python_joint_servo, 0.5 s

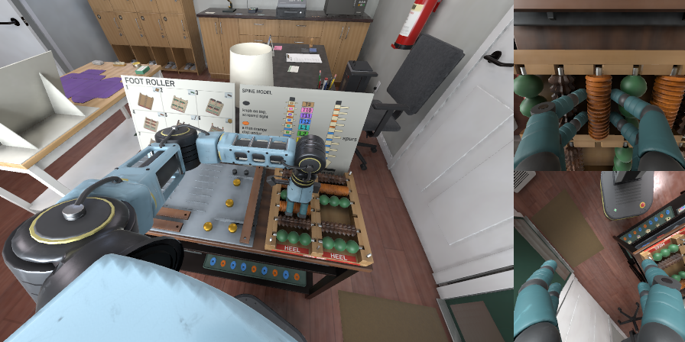R joints 122 84 -91 132 114 -110 -29, 316 -302 263, 0 0 -100, 16 99 0, 112, tips 19 -66 131, 19 66 131, -19 66 131, -19 -66 131. L joints 68 37 -78 108 -107 95 92, 425 104 50, -1 0 -100, 92 40 -1, 28, tips 19 21 131, 19 -23 131, -19 -23 131, -19 22 131. Torso joints 612. Base. Head 33 49. Camera 119 42 550, 55 36 -75, 55 -84 0
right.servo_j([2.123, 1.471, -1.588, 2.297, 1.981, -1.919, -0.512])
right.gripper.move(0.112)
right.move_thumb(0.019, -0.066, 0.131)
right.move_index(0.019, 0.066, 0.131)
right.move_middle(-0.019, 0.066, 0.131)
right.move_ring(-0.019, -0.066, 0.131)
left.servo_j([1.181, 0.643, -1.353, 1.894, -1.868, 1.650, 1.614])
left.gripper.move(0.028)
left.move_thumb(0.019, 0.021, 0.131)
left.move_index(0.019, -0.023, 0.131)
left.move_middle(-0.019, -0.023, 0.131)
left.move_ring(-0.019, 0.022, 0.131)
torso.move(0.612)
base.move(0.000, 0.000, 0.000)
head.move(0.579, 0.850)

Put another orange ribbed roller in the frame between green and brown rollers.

left.servo_j([1.221, 0.669, -1.312, 1.934, -1.811, 1.704, 1.623])
left.gripper.move(0.035)
left.move_thumb(0.019, 0.025, 0.131)
left.move_index(0.019, -0.027, 0.131)
left.move_middle(-0.019, -0.027, 0.131)
left.move_ring(-0.019, 0.025, 0.131)
